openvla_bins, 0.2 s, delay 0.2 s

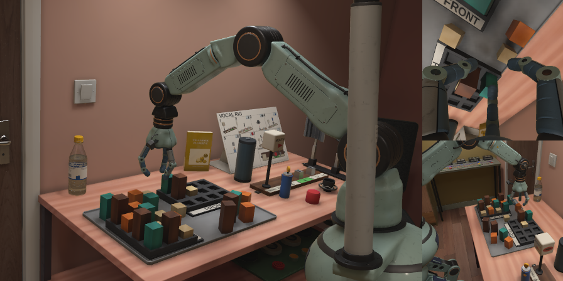R -164 99 1487, -11 95 28, -71 -28 65, 51, tips 0 -33 146, 29 17 146, -29 16 146. Base. Camera 646, 11 -95 -28

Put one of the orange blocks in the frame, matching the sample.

108 138 121 129 126 127 92 128 128 128 128 128 128 128 128 128 128 128 128
